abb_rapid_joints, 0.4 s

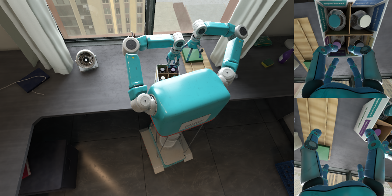R joints 95 66 -56 123 116 -102 37, 340 -202 1077, 0 -1 -100, 70 72 -1, 126, tips 0 -71 123, 71 0 123, 0 71 123, -71 0 123. L joints 115 23 -74 98 -67 87 -143, 316 -51 1042, 1 0 -100, -46 89 0, 37, tips 0 25 123, 25 0 124, 0 -25 123, -25 0 123. Torso joints 394. Base. Camera -351 424 1930, 46 -21 -87, -35 -94 4
T_ROB_R: MoveAbsJ [95.5,65.9,-56.2,122.8,115.9,-102.0,36.7], vmax, fine, tool0;
T_ROB_R: g_MoveTo 126.1;
T_ROB_R: Set_thumb [0.0,-70.8,122.9];
T_ROB_R: Set_index [71.0,0.0,123.1];
T_ROB_R: Set_middle [0.0,71.1,123.3];
T_ROB_R: Set_ring [-70.8,0.0,122.8];
T_ROB_L: MoveAbsJ [115.2,23.2,-73.9,98.4,-67.2,87.0,-143.4], vmax, fine, tool0;
T_ROB_L: g_MoveTo 37.0;
T_ROB_L: Set_thumb [0.0,25.3,123.1];
T_ROB_L: Set_index [25.0,0.0,123.7];
T_ROB_L: Set_middle [0.0,-25.1,123.5];
T_ROB_L: Set_ring [-25.0,0.0,123.2];
Set_torso [393.7];
Set_base [0.0,0.0,0.0];

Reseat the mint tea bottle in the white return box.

T_ROB_R: Set_index [71.7,0.0,122.5];
T_ROB_R: Set_middle [0.0,71.2,123.3];
T_ROB_R: Set_ring [-70.9,0.0,122.8];
T_ROB_L: MoveAbsJ [115.7,19.7,-73.6,95.0,-67.0,86.8,-143.2], vmax, fine, tool0;
T_ROB_L: g_MoveTo 37.3;
T_ROB_L: Set_index [25.5,0.0,123.7];
T_ROB_L: Set_middle [0.0,-25.0,123.5];
T_ROB_L: Set_ring [-25.1,0.0,123.2];
